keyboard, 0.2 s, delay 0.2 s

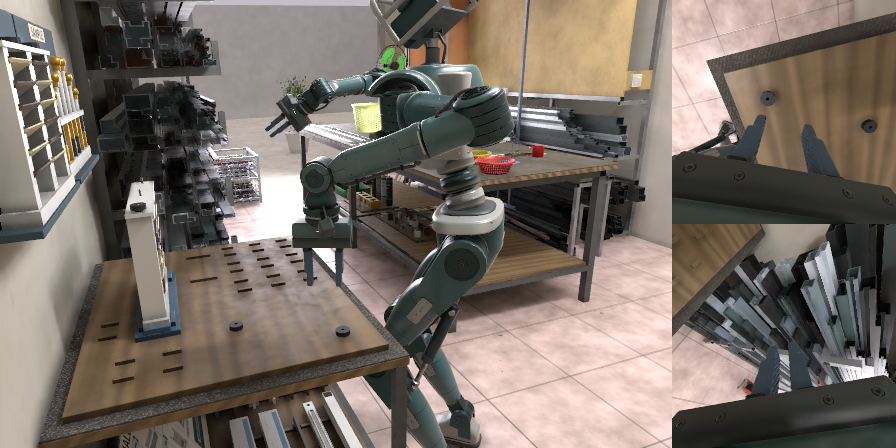R -214 179 1593, -81 57 15, -56 -82 11, 13. L -36 392 890, 0 100 0, -99 0 11, 46. Base. Camera 532, -1 30 95, 100 3 0

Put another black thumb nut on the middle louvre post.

L> d5 f10 q2
